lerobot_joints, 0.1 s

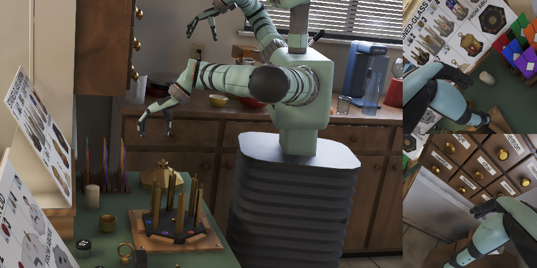R joints 129 96 -75 133 -110 106 -147, 346 -226 448, 0 0 -100, 100 0 0, 81, tips 13 -10 103, 18 89 104, 3 90 105. L joints 72 90 -64 132 85 -90 111, 445 300 225, 0 0 -100, -95 -30 0, 55, tips 13 -8 105, 18 -74 106, 4 -77 105. Torso joints 265. Base. Camera 340 1622 649, -2 -95 -30, -99 -2 11
{"right_j1.pos": 129.3, "right_j2.pos": 96.4, "right_j3.pos": -75.1, "right_j4.pos": 133.5, "right_j5.pos": -110.2, "right_j6.pos": 106.2, "right_j7.pos": -146.9, "right_grip.pos": 100, "right_thumb_x.pos": 12.6, "right_thumb_y.pos": -10.4, "right_thumb_z.pos": 103.3, "right_index_x.pos": 17.8, "right_index_y.pos": 89.0, "right_index_z.pos": 104.3, "right_middle_x.pos": 3.4, "right_middle_y.pos": 89.6, "right_middle_z.pos": 105.3, "left_j1.pos": 71.5, "left_j2.pos": 90.3, "left_j3.pos": -64.2, "left_j4.pos": 132.3, "left_j5.pos": 84.8, "left_j6.pos": -89.8, "left_j7.pos": 110.6, "left_grip.pos": 68, "left_thumb_x.pos": 12.8, "left_thumb_y.pos": -8.2, "left_thumb_z.pos": 105.4, "left_index_x.pos": 17.7, "left_index_y.pos": -73.8, "left_index_z.pos": 106.1, "left_middle_x.pos": 3.5, "left_middle_y.pos": -77.0, "left_middle_z.pos": 105.3, "t1.pos": 264.8, "forward.pos": 0.0, "left.pos": 0.0, "turn_left.pos": 0.0}

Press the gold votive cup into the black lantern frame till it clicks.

{"right_j1.pos": 129.3, "right_j2.pos": 96.4, "right_j3.pos": -75.1, "right_j4.pos": 133.5, "right_j5.pos": -110.2, "right_j6.pos": 106.2, "right_j7.pos": -146.9, "right_grip.pos": 100, "right_thumb_x.pos": 12.6, "right_thumb_y.pos": -10.3, "right_thumb_z.pos": 103.3, "right_index_x.pos": 17.8, "right_index_y.pos": 89.0, "right_index_z.pos": 104.3, "right_middle_x.pos": 3.4, "right_middle_y.pos": 89.6, "right_middle_z.pos": 105.3, "left_j1.pos": 68.4, "left_j2.pos": 88.9, "left_j3.pos": -66.2, "left_j4.pos": 127.4, "left_j5.pos": 80.7, "left_j6.pos": -90.3, "left_j7.pos": 115.9, "left_grip.pos": 54, "left_thumb_x.pos": 13.0, "left_thumb_y.pos": -11.1, "left_thumb_z.pos": 104.6, "left_index_x.pos": 17.7, "left_index_y.pos": -71.6, "left_index_z.pos": 105.9, "left_middle_x.pos": 3.5, "left_middle_y.pos": -72.6, "left_middle_z.pos": 105.3, "t1.pos": 264.8, "forward.pos": -0.1, "left.pos": 0.0, "turn_left.pos": 0.0}
